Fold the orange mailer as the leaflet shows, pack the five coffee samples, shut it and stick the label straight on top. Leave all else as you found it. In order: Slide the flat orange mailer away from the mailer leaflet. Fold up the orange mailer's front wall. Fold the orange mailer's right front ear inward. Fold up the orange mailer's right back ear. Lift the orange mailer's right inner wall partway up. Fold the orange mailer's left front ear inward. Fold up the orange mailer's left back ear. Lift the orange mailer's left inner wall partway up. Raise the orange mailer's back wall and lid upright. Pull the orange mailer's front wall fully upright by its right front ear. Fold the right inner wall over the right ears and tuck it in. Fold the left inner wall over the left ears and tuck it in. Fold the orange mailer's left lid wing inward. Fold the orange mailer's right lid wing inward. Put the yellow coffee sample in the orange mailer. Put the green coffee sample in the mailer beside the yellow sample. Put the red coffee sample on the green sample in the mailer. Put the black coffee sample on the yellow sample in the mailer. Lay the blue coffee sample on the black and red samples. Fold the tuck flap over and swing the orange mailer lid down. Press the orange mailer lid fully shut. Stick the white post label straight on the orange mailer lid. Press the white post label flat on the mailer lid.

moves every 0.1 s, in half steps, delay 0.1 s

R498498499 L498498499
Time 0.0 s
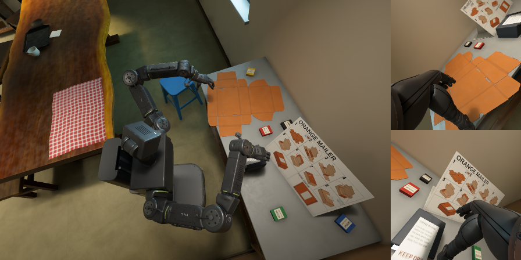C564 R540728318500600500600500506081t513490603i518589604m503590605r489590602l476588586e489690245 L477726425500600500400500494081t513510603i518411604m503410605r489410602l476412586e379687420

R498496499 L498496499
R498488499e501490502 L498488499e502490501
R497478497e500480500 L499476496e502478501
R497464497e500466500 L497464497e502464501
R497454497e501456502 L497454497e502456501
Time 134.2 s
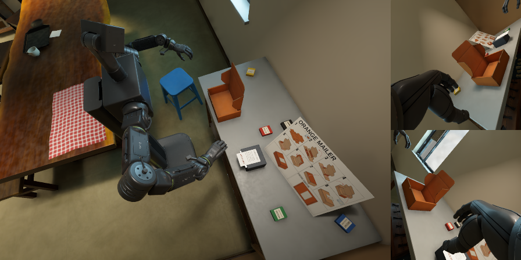C564 R493722326527590534556456570050t512508604i518570605m503570605r489571602l477573592e432634270 L445722492541590486415543529050t513492605i518429605m503429605r490429602l477427591e336699492

hold
hold
hold
hold
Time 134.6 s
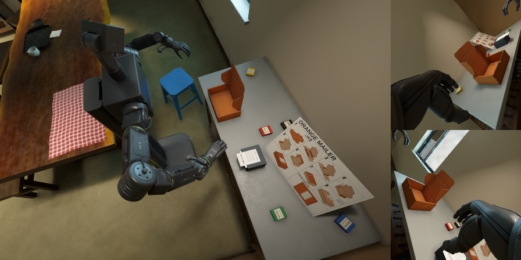C564 R493722326527590534556456570050t512508604i518570605m503570605r489571602l477573592e432634270 L444722494541590486415544529050t513492605i518429605m503429605r490429602l477427591e335700491

hold
R498500499 L496498499
R497500497 L496498501
hold
L498500501
hold
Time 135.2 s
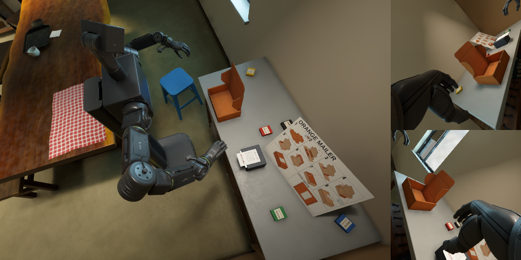C564 R492722325527590534556456570050t512508604i518570605m503570605r489571602l477573592e432634271 L443722494541590486415544529050t513492605i518429605m503429605r490429602l477427591e335700491

hold
B504498500
B514493500
B528487500
B540482499
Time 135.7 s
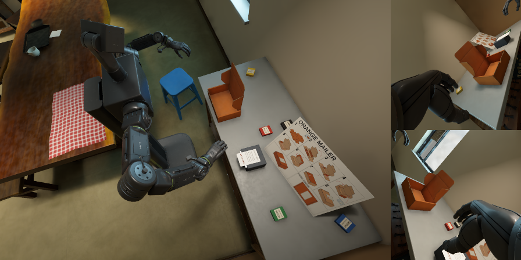C564 R495721325528590534556456570050t512508604i518570605m503570605r489571602l477573592e438634269 L446722493542590486415544529050t513492605i518429605m503429605r490429602l477427591e341700489

B548478499
B549477499
R499500498 B543480500
B532485500
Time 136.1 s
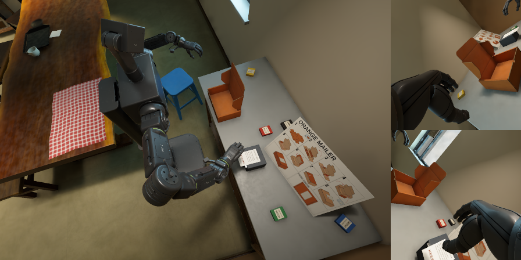C564 R519723321527590534556456570050t512508604i518570605m503570605r489571602l477573592e459634266 L470722490541590486415543529050t513492605i518429605m503429605r490429602l477427591e363700486

B519491500
hold
hold
hold
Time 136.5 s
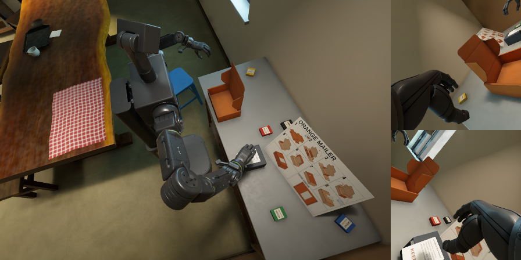C564 R525722320527590534556456570050t512508604i518570605m503570605r489571602l477573592e464633265 L477722488541590486415544529050t513492605i518429605m503429605r490429602l477427591e368700485

hold
hold
hold
hold
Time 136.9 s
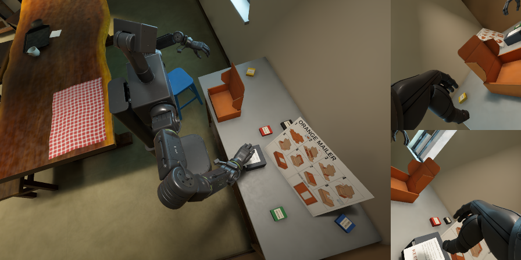C564 R525722320527590534556456570050t512508604i518570605m503570605r489571602l477573592e464634265 L477722489541590486415544529050t513492605i518429605m503429605r490429602l477427591e368700486

hold
hold
hold
hold
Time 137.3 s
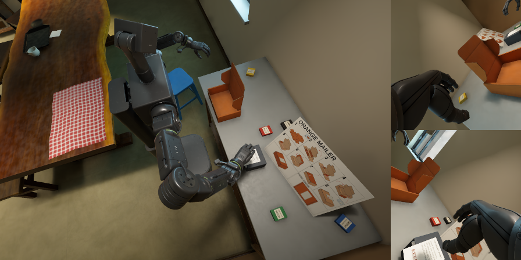C564 R525722320527590534556456570050t512508604i518570605m503570605r489571602l477573592e464634265 L476722489542590486415544529050t513492605i518429605m503429605r490429602l477427591e368700486

hold
Re479520485
Re464536475
Re454548469
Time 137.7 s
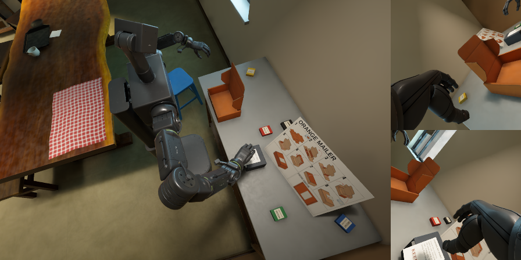C564 R525722320527590534556456570050t512508604i518570605m503570605r489571602l477573592e461636263 L477722489541590486415544529050t513492605i518429605m503429605r490429602l477427591e368700486

Re455548473
Re461546478
Re466542483
Re471538485
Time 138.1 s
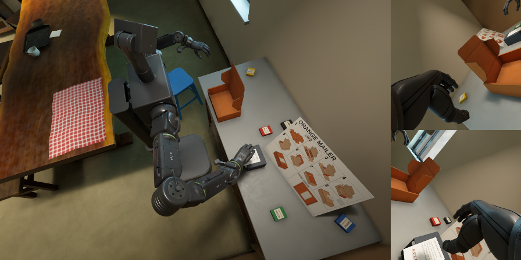C564 R525722320527590534556456570050t512508604i518570605m503570605r489571602l477573592e454644259 L476722489541590486415544529050t513492605i518429605m503429605r490429602l477427591e368700486

Re471536487
Re474536489
Re479534491
Re481528493
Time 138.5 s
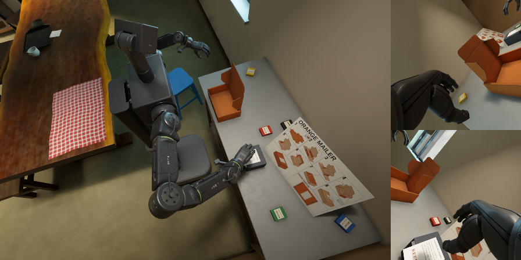C564 R525722320527590534556456570050t512508604i518570605m503570605r489571602l477573592e450651257 L476722489541590486415544529050t513492605i518429605m503429605r490429602l477427591e368700486

hold
hold
hold
hold
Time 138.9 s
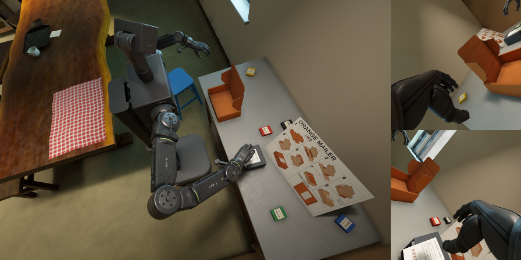C564 R525722320527590534556456570050t512508604i518570605m503570605r489571602l477573592e448653257 L476722489541590486415544529050t513492605i518429605m503429605r490429602l477427591e368700486

R510506483501516504500t500498500i500503500m500503500r500502500l500503500 L539510499507500502500t500503500i500498500m500497500r500497500l500498500
R519512465502530506500t500492500i500508500m500508500r500508500l500505499 L581522498512498507500t500508500i500492500m500492500r500492500l500495499
R528516453502542508500t500487500i500513500m500513500r500513500l500509497 L612530498517498508500t500513500i499489501m500487501r500488500l500492497
R532516452501544510500l500509496 L618532498519498509500i500490500m500490500r500490500
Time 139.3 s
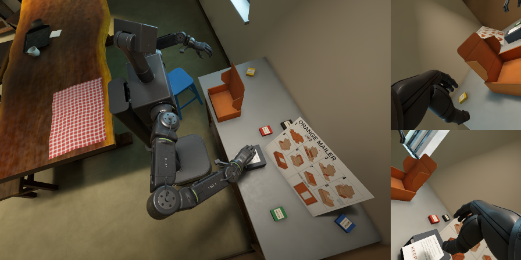C564 R527723316529590532564457563059t512504604i518576606m503575605r489576602l477577591e447655256 L485724489539591490414540531060t512496605i518424605m503424605r490424602l477424591e378695495

R530516452501542510500m500506500 L610530500521498507500l500495498e616440573
R527516455500540508500 L599528504521496507500i500498500e608498536
R524514454502540506500l499502499 L599526504520496505500l500499500e604560500
R524514454502542508500 L606526499518498505500l500499500e614592476
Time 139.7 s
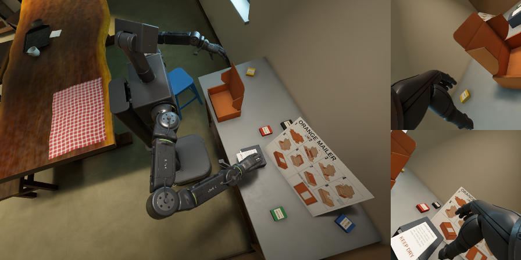C564 R533726308531592525580461545076t512495604i518584605m503584605r489584602l478582589e444659256 L504731489534594501411532534076t513505605i518416605m503416605r490416602l477417588e397693503

R528514451500544508500 L615528497519498507500
R530516452501546510500 L621532495521498507500
R532516450500546508500 L621532495521498507500
R530516450500546508500e517518501 L619532494521498507500
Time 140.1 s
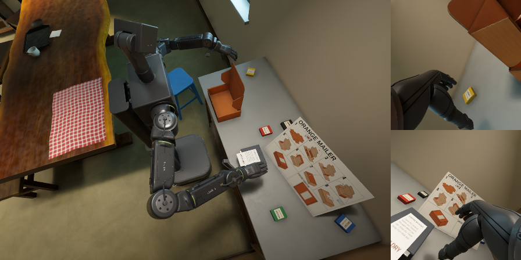C564 R538729299531593517591465521076t512495604i518584605m503584605r489584602l477582589e444664256 L524736490530595511410524536076t513505604i518416606m503416605r490416602l477416588e419707497

R530516450500546508500 L617530494521498509500
R530514450502546508500 L617530494523498508500
R530514450502546508500 L615534497521498507500
R530516450500544508500 L613544497521498507500
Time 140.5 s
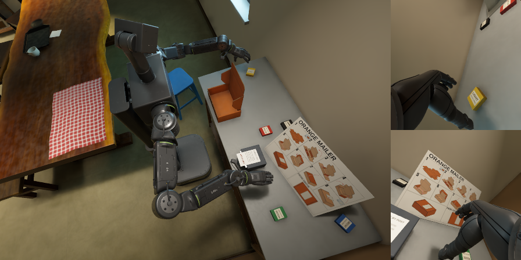C564 R544733290530595510595470494076t512495604i518584605m503584605r489584602l477582589e448666256 L544742490524594523408514537076t513505604i518416606m503416605r490416602l477417588e442709488

R530516450501544510500 L591562497518498505500
R530516452501544510500 L559586496
R530514452501546510500 L526580497
R530514452500546508500 L506550498
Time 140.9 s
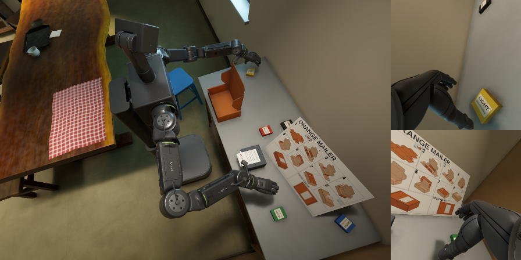C564 R550736281526597504592477469076t512495604i518584605m503584605r489584602l477582589e456667257 L559754490520593531408508537076t513505604i518416606m503416605r490416602l477417588e456708478

R530512452500546508500 L498518501
R530514452500546508500 L498504501502500499500
R530514452500544508500
R532516452501544510500
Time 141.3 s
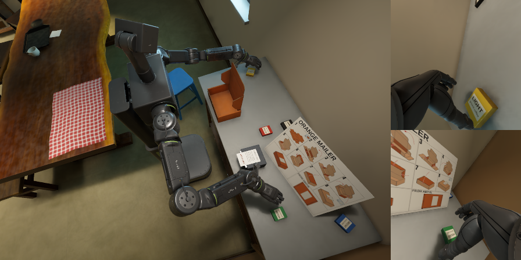C564 R555739272521598498581482444076t512495604i518584605m503584605r489584602l477582589e465667259 L560758489521592532408508537076t513505604i518416606m503416605r490416602l477417588e457709476

R532516452501546510500
R532514452501546510500
R530514452500546508500
R530516452500544508500
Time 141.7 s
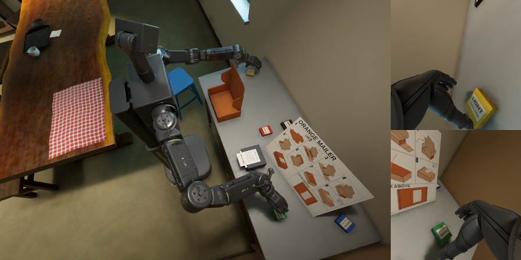C564 R561742263513599494564487424076t512495604i518584605m503584605r489584602l477582589e476667264 L560758489521592532408508537076t513505604i518416606m503416605r490416602l477417588e457709476

R530520452500544508500
R532528452501544510500e584514555
R527550457500540508500e584524564
R522578469500530506500
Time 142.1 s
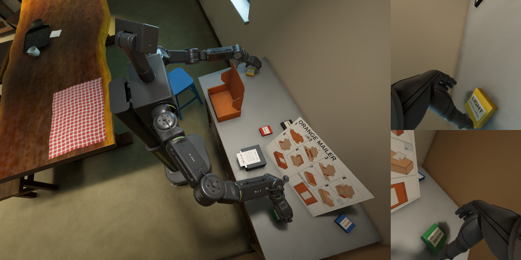C564 R567747254506600493542491409076t512495604i518584605m503584605r489584602l477582589e489669272 L560758489521592532408508537076t513505604i518416606m503416605r490416602l477417588e457709477

R512576482499518502500
R502550493 L496498501
hold
hold
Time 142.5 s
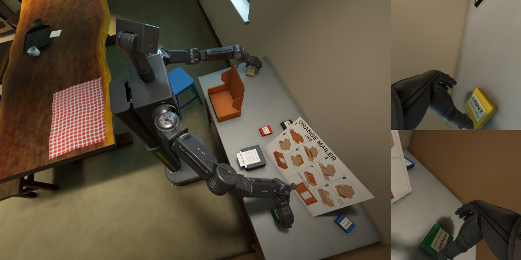C564 R569758250503600492531492405076t512495604i518584605m503584605r489584602l477582589e495675279 L560758489521592532408508537076t513505604i518416606m503416605r490416602l477417588e457709477

hold
hold
hold
R499498502
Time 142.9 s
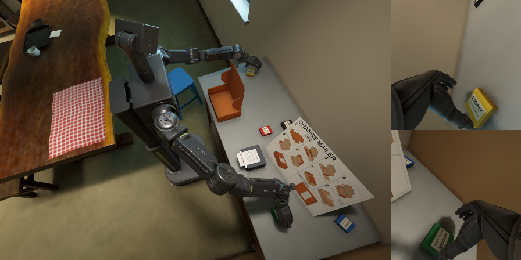C564 R569758251503600492532491406076t512495604i518584605m503584605r489584602l477582589e495675279 L560758489521592532408508537076t513505604i518416606m503416605r490416602l477417588e457709477

R499496504
hold
hold
hold
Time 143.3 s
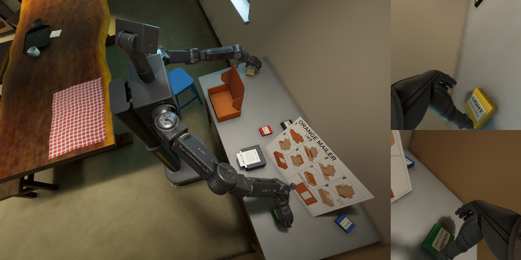C564 R569758251503600492532491406076t512495604i518584605m503584605r489584602l477582589e496675279 L560758489521592532408508537076t513505604i518416606m503416605r490416602l477417588e457709477

R496502501 L496504501
R497522503 L498524501
R497546505500502500500 L498546501
R497556505 L498556501
R497554505 L496554501
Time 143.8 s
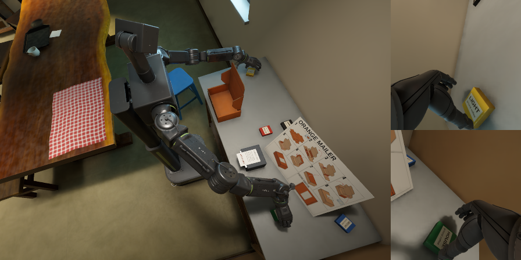C564 R569763251503600492531492405076t512495604i518584605m503584605r489584602l477582589e498679283 L560763489521592532408508537076t513505604i518416606m503416605r490416602l477417588e458710474

R497546503498502501500 L496546499
R497536503 L496538501
R494522502 L496524499
L496510501
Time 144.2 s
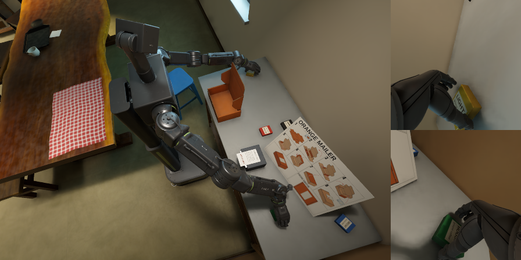C564 R569772252502600492530491405076t512495604i518584605m503584605r489584602l477582589e499685287 L560772489521592532408508537076t513505604i518416606m503416605r490416602l477417588e461710471

hold
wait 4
R497496503 L496496501
hold
hold
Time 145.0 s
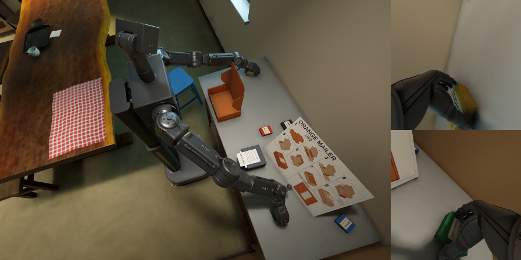C564 R569772252502600491530491405076t512495604i518584605m503584605r489584602l477582589e499686287 L560772490521592532408508537076t512505604i518416606m503416605r490416602l477417588e461710471

hold
Rt500504500i500498500m500497500r500497500l500497501 Lt500497500i500502500m500503500r500502500l500502501
Rt500510500i500492500m500491500r500492500l500492503 Lt500492500i500508500m500509500r500508500l500507503
Rt500513500i500489500m500488500r500488500l500488502 Lt500488500i500511500m500513500r500512500l500510503
Rt500512500i500489500m500488500r500488500 Lt500489500i500510500m500512501r500512500l500510502
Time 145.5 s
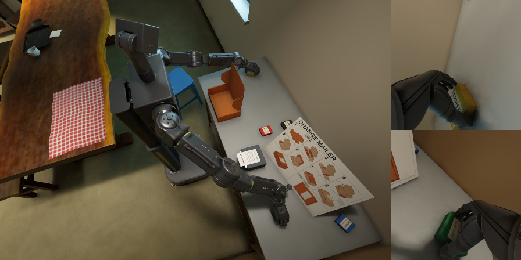C564 R569772252502600491530491405060t513503604i518576606m503576605r489577602l477573592e499686287 L560772490521592532408508537061t513498605i518424606m503424605r490423602l477423591e461710471

Rt500506500i500490500m500490500r500489500l499497499 Lt500489500i500510500m500510501r500511500l500507501
Rt500501500i500496500m500501500r500495500l499498500 Lt500499500i500503500m500502500r500505500l500506500
Rt500506500i500500499m500500499r501500500l500499500 Lt500497500i500499500r500503500l500503500
Rt500517499i500498500m500499500r501500500l500499500 Lt500487499i500503500m500503499r500501500
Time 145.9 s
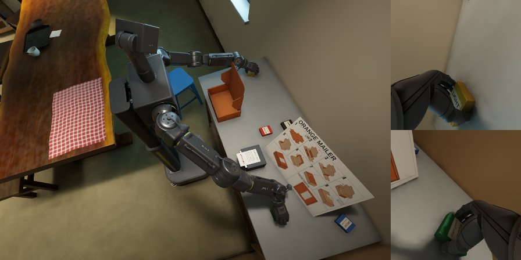C564 R569772252502600491530491405053t513505604i518570605m503571605r489570602l477568592e499686287 L560772490521592532408508537053t513495605i518429606m503430606r490432602l477432592e461710471

Rt501525497i500492500m500494500r500498500 Lt501477497i500508499m500505499
Rt501524496i500489499m500493499 Lt501476497i500511499m500507499r500503500
Rt500523496i500486499m500491499l500499500 Lt501476496i500513498m501509498l500501500
Lm501510498l500502500
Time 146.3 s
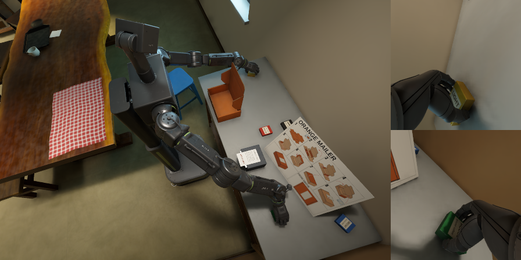C564 R569772252502600491530491405049t514510605i518572605m503572605r489572602l477568592e499686287 L560772490521592532408508537050t513491605i518429605m503429605r489432602l477432592e461710471

hold
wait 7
R496494501 L496494499
R496474501 L496476499
R496452501 L496454499
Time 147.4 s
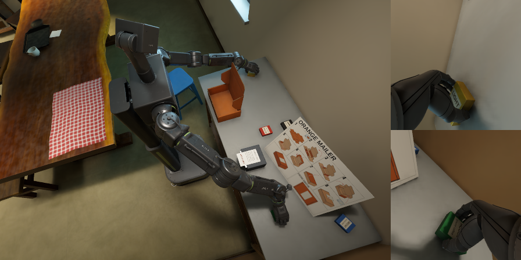C564 R569772252502600491530491405049t513509605i518571605m503571605r489571602l477567592e499685286 L560772490521592532408508537049t513492605i518430605m504430605r489432602l477434592e460710471

R496436501t499523496 L496438501t500476496i499512499m500509499r501503499
R496434501e486454473 L494436502
R496452501e494466485 L494454502
L496476501
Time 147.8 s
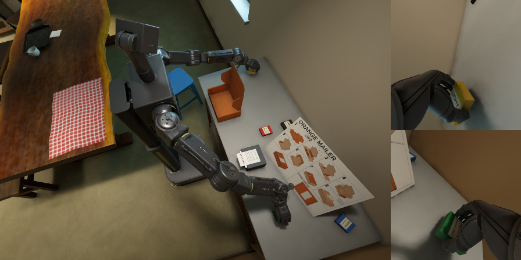C564 R569762252503600491530491405049t513509605i518571605m503571605r489571602l477567592e497677281 L560762489521592533408508537049t513491605i518429605m503430606r490434602l477434592e457710476

hold
hold
hold
R497454503502498499500 L494456500
